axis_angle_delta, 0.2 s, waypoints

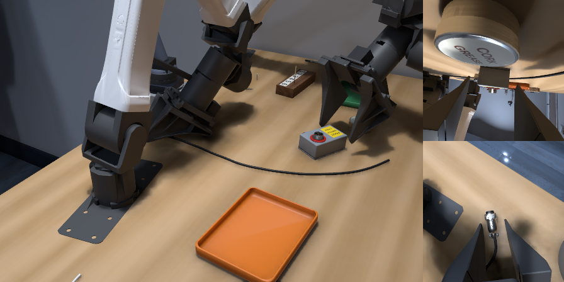R 29 -137 16, -44 -43 -79, -64 77 -6, 34. L 360 -36 32, -49 -62 -61, 76 -65 5, 70. Camera 374 -735 409, -29 80 -52, 94 34 0

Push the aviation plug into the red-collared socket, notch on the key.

right position: 0.0 0.0 0.0; rotation: -0.96 0.07 -0.29 0.2; gripper: 0.5
left position: 0.0 0.0 0.0; rotation: 0.87 0.48 0.01 0.1; gripper: 3.4
